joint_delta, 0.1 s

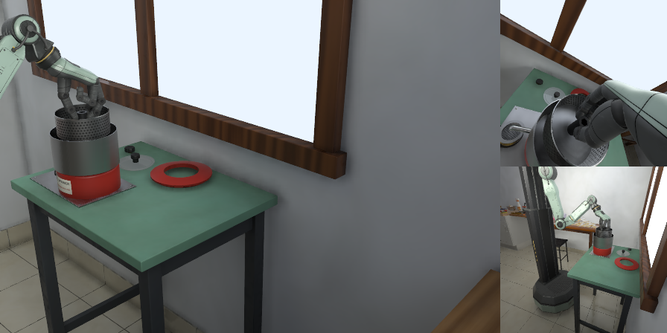R joints -30 5 127 -20 -99 25, 512 191 217, 1 1 -100, 100 -6 1, 16, tips 20 36 149, 31 70 150, 8 72 150, -13 51 67. Torso joints 698. Base. Camera 123 -1232 665, 50 77 -39, 84 -54 1

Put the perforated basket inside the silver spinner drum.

R500495496501509504485t502520494i498490497m500491496r500500500
